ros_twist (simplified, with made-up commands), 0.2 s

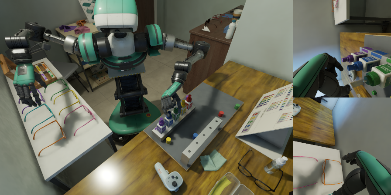R 443 -398 277, 0 0 -100, 100 0 0, 96, tips 15 -12 123, 21 106 124, 4 106 125, -13 107 122, -28 104 102. L 603 173 162, 74 9 -67, -12 99 1, 26, tips 15 -19 125, 15 -76 125, 6 -43 74, -10 -40 66, -21 -39 60. Base. Camera 1017 -14 706, -70 11 -70, 21 98 -5

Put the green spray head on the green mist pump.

right_twist: {linear: {x: 0.000, y: 0.000, z: 0.000}, angular: {x: 0.00, y: 0.00, z: 0.00}}
right_gripper: {position: 0.096}
right_thumb: {thumb_x: 0.000, thumb_y: 0.000, thumb_z: 0.000}
right_index: {index_x: 0.000, index_y: 0.000, index_z: 0.000}
right_middle: {middle_x: 0.000, middle_y: 0.000, middle_z: 0.000}
right_ring: {ring_x: 0.000, ring_y: 0.000, ring_z: 0.000}
right_little: {little_x: 0.000, little_y: 0.000, little_z: 0.000}
left_twist: {linear: {x: 0.056, y: 0.024, z: -0.012}, angular: {x: -0.17, y: 0.52, z: 1.44}}
left_gripper: {position: 0.026}
left_thumb: {thumb_x: 0.000, thumb_y: 0.000, thumb_z: 0.000}
left_index: {index_x: 0.000, index_y: 0.000, index_z: 0.000}
left_middle: {middle_x: 0.000, middle_y: 0.000, middle_z: 0.000}
left_ring: {ring_x: 0.000, ring_y: 0.000, ring_z: 0.000}
left_little: {little_x: 0.000, little_y: 0.000, little_z: 0.000}
cmd_vel: {linear: {x: 0.000, y: 0.000}, angular: {z: 0.00}}
